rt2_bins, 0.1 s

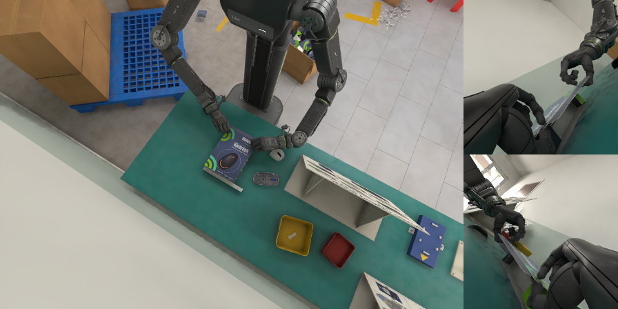R 446 88 824, 35 62 -71, 35 61 71, 0, tips 15 27 90, 16 44 90, 5 37 58, -8 34 52, -17 33 48. L 446 215 826, 43 -57 -70, -42 56 -71, 0, tips 16 -27 91, 18 -43 89, 5 -36 59, -8 -34 52, -17 -33 47. Base. Camera 783 312 1776, -26 -16 -95, -51 86 -1

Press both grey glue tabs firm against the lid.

0 128 128 128 128 128 128 255 128 128 128 128 128 128 128 128 127 128 128 128 128 128 127 128 128 128 128 128 128 255 128 128 128 128 128 128 128 128 127 128 128 128 127 128 127 128 128 128
